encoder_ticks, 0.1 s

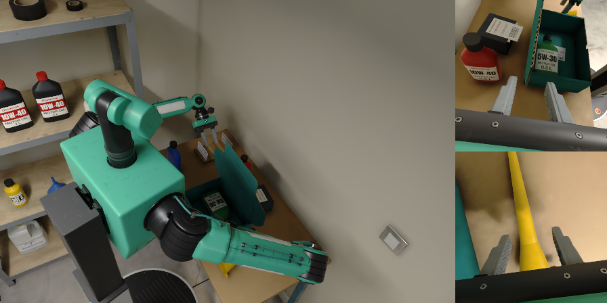R joints 64 42 -124 117 -148 70 -69, 366 -233 55, 18 -17 -97, -20 -97 14, 58. L joints 40 39 -39 79 101 -87 -82, 604 222 252, -18 -75 -64, -97 23 1, 40. Torso joints 848. Base. Camera -199 -615 1406, 51 46 -72, 73 -68 8
2776,2528,632,3382,365,2845,1260,58,2503,2495,1601,2942,3201,1058,1115,40,848,0,0,2048

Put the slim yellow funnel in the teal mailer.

2748,2511,631,3338,347,2821,1263,58,2503,2495,1601,2942,3201,1058,1115,40,848,0,0,2048
